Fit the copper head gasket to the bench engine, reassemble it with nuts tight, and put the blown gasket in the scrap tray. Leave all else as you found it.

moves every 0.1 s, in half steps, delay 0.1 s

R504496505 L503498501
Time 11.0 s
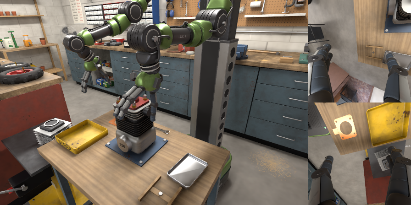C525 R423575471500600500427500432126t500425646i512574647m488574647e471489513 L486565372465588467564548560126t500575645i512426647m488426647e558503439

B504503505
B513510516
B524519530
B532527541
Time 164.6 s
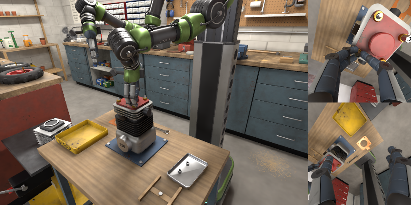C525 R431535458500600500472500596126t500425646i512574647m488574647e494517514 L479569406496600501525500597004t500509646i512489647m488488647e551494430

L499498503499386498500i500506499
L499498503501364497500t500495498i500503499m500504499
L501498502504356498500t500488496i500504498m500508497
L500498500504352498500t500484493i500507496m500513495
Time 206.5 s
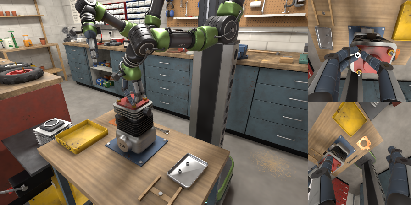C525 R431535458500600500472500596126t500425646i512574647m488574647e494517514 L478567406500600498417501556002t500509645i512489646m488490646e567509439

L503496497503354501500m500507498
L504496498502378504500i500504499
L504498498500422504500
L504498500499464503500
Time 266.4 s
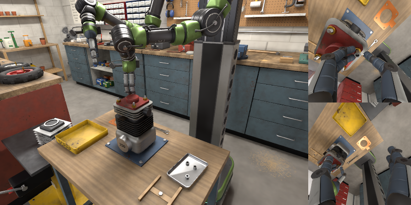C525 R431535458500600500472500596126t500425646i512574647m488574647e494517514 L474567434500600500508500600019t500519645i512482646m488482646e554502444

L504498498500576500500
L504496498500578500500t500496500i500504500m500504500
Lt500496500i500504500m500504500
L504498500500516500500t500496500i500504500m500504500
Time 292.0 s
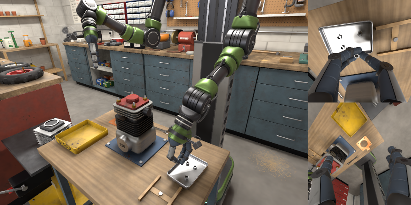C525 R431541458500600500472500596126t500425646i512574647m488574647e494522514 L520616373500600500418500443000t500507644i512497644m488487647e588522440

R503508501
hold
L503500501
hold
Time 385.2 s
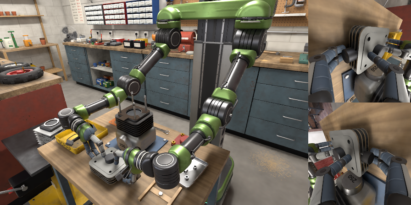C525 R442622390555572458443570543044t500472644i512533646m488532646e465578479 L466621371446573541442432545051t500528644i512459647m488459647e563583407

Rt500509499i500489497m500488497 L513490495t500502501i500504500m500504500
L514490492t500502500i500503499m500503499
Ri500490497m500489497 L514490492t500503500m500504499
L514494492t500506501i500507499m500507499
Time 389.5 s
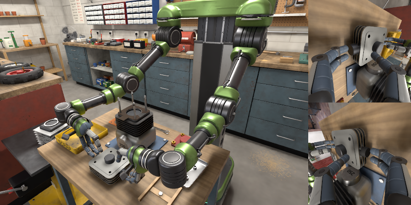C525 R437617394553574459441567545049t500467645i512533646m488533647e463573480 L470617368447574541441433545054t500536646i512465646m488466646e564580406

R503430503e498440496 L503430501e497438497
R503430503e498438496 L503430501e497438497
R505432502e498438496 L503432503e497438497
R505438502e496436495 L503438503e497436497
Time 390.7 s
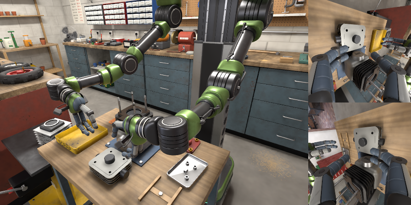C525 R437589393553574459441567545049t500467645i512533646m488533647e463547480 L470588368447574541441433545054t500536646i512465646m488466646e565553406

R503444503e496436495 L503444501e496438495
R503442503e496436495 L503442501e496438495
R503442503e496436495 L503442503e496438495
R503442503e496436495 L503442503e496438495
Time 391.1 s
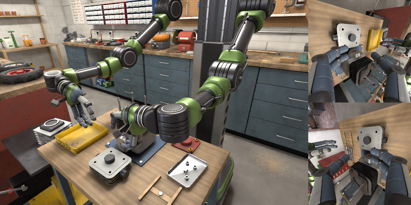C525 R437580393553574459441567545049t500467645i512533646m488533647e463538480 L470579368447574541441433545054t500536646i512465646m488466646e565544406

R505442502e496436495 L503442503e496438495
R505444502e496434495 L503444501e496436495
R505444502e496434495 L503444501e496436495
R503442503e496434495 L503442501e496436495
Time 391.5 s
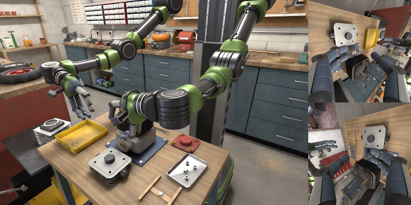C525 R437571394553574459441567545049t500467645i512533646m488533647e463529480 L470570368447574541441433545054t500536646i512465646m488466646e565535406

R503440503e496434495 L503442503e496436495
R503440503e496432495 L503440503e496436495
R503444503e495430493 L503444503e496434495
R503450503e492428492 L503450503e495432493
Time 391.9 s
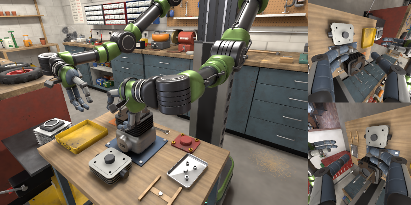C525 R437562394553574459441567545049t500467645i512533646m488533647e463520480 L470561368447574541441433545054t500536646i512465646m488466646e565526406

R503460503e492436492 L503462501e495442493
R503472503e493454494 L501472502e495456493
hold
hold
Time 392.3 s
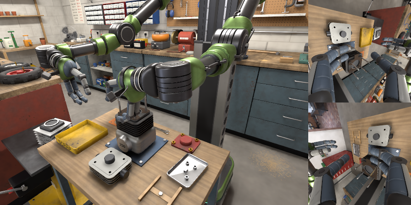C525 R437555394553574459441567545049t500467645i512533646m488533647e463511480 L470555368447574541441433545054t500536646i512465646m488466646e565517406

R503494501
hold
hold
hold
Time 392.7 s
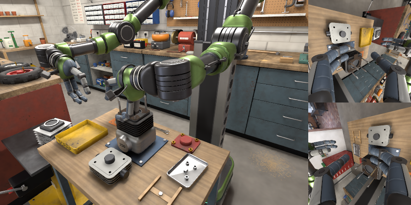C525 R437555393553574459441567545049t500467645i512533646m488533647e463510480 L470554368447574541441433545054t500536646i512465646m488466646e564517406

R509496505501500502500t500498501i500501501m500501500 L508498503
R523500514508500508500t500490501i500509501m500509500 L528500499496496495500
R544502527513500516500t500482500i500517500m500517500 L552502495494490492500
R570506542522500526500t500476500i500524500m500524500 L583506491489484485500
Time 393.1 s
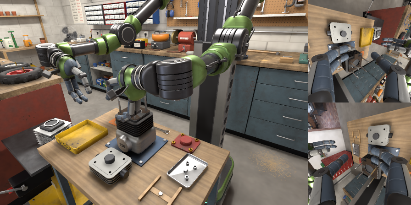C525 R438555394552576461439565546060t500461646i512538647m488538647e464512480 L472554368447575539440434545054t500536646i512465646m488466646e565518406

R592506555527500534500t500476500i500522500m500522500 L606508488488480481500
R609508563532500541500t500482500i500519500m500519500 L625510487486476478500
R616510569535500546500t500486499i500514499m500514499 L635512485485474474500
R618512570537500547500i500509499m500509499 L638514483484474472500
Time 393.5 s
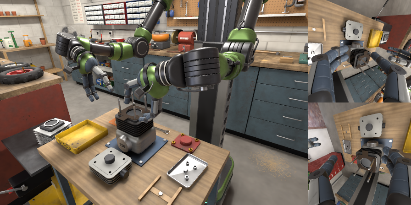C525 R452557403535590473429544554114t500433646i512565647m488565647e478529487 L489556366452583528428444542054t500536646i512465646m488466646e575530413

R619514572538500549500 L640516483486474471500
R610522567536500544500t500499500 L640516483488474470500
R596538558531500537500 L640516483488472470500
R568554543522500527500 L640514483489472470500
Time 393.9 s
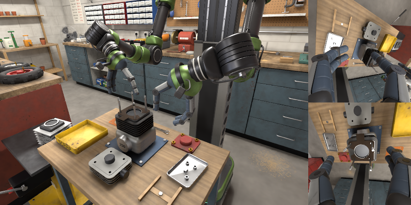C525 R470560415509599493421512560126t500428645i512571646m488571647e495541494 L512559363462591515415460534054t500536646i512465646m488466646e586539421

R539562525 L638514483489472468500
R516552513 L638514483491472467500
R504532505 L638516483492474466500
R499514503 L638516481495474467500
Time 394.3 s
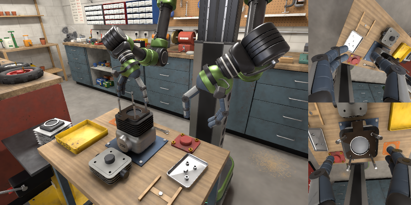C525 R476570419500600500421500561126t500428646i512571646m488571647e504545499 L535562360477597505405477521054t500536646i512465646m488466646e594544427

L636516482496474469500
L623514483497476471500
L603512487498480475500
R501498502 L572508491499486481500
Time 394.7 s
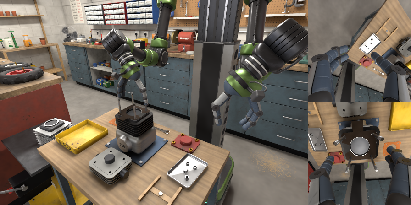C525 R476571419500600500421500561126t500428646i512571646m488571647e504546500 L557565356493600500400493507054t500536646i512465646m488466646e600546430

L540504496
hold
hold
hold
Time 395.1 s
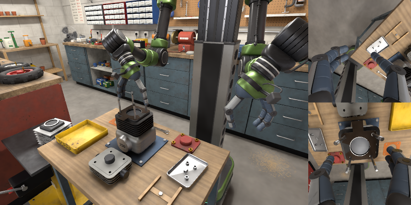C525 R476571419500600500421500561126t500428646i512571646m488571647e504546500 L564566356500600500400500503054t500536646i512465646m488466646e602546431

hold
hold
L499496503
R499500503 L497496503
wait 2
R499498503
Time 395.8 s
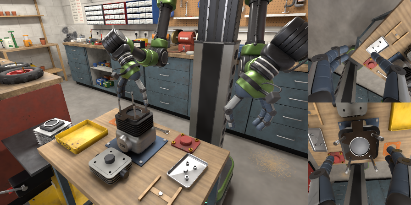C525 R476571419500600500421500561126t500428646i512571646m488571647e504546500 L563565356500600500400500503054t500536646i512465646m488466646e602546431

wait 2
R499518503
R499536503
R499556503
R499560503
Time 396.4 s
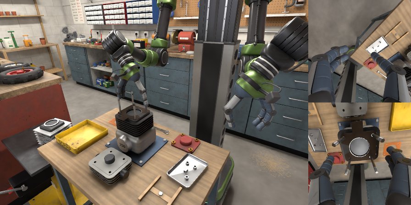C525 R476573419500600500421500561126t500428646i512571646m488571647e504546500 L563565356500600500400500503054t500536646i512465646m488466646e602546431

R499556503
R499544503500502500500
R499534503
R501526502
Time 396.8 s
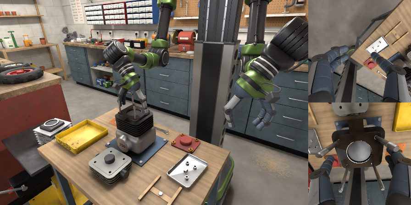C525 R476582419500600500421500561126t500428646i512571646m488571647e505547502 L563565356500600500400500503054t500536646i512465646m488466646e602546431

R501518502500500500500
hold
hold
hold
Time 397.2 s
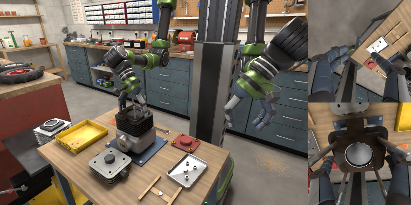C525 R476586419500600500421500561126t500428646i512571646m488571647e506547503 L563565356500600500400500503054t500536646i512465646m488466646e602546431

hold
Rt500505500i500495500m500495500
hold
Rt500505500i500495500m500495500
Rt500504500i500495500m500495500
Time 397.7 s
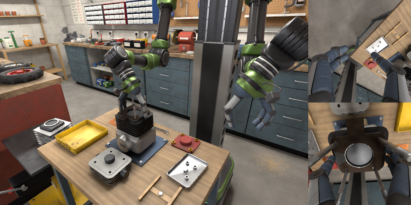C525 R476586419500600500421500561116t500433646i512566647m488565647e506547503 L563565356500600500400500503054t500536646i512465646m488466646e602546431

Rt500504500i500495500m500495500
Rt500504500i500495500m500495500
Rt500501500i500499500m500499500
Rt500506501i500495501m500495501
Rt500513503i500490502m500490502
Rt500517503i500487502m500487502
Rm500487502
Rt500517502i500486502m500486502
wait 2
R502488504
R502474504
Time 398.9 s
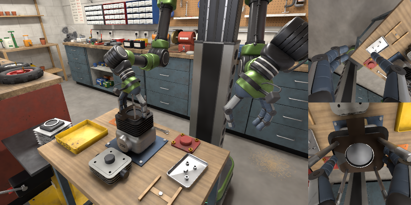C525 R476586419500600500421500561107t500437646i512561647m488561647e506547503 L563565356500600500400500503054t500536646i512465646m488466646e602546431

R501454502
R501438502
R501428502
R501426502
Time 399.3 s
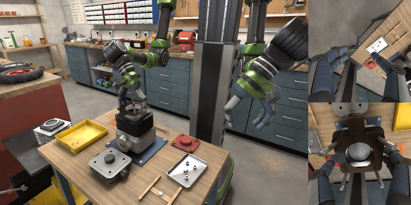C525 R476579419500600500421500561107t500438646i512561647m488561647e505547502 L563565356500600500400500503054t500536646i512465646m488466646e602546431

R501426502
R501428502
R501432502
R501440502
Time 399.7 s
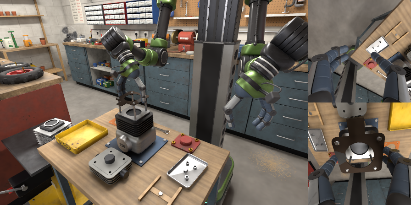C525 R476567419500600500421500561107t500438646i512561647m488561647e503545499 L563565356500600500400500503054t500536646i512465646m488466646e602546431

R501460502
hold
hold
R500496504
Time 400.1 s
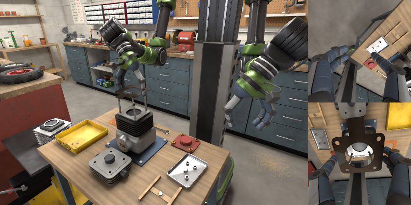C525 R476561419500600500421500561107t500438646i512561647m488561647e502544496 L563565356500600500400500503054t500536646i512465646m488466646e602546431

hold
hold
R483498507500510500500
R463496511500522500500
R439494515500538500500
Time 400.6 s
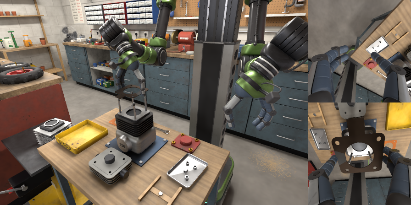C525 R475561419500600500421500562107t500438646i512561647m488561647e502544496 L563565356500600500400500503054t500536646i512465646m488466646e602546431

R422492520500550500500
R408492523498558501500
R400492525498562501500
R396498526498566501500
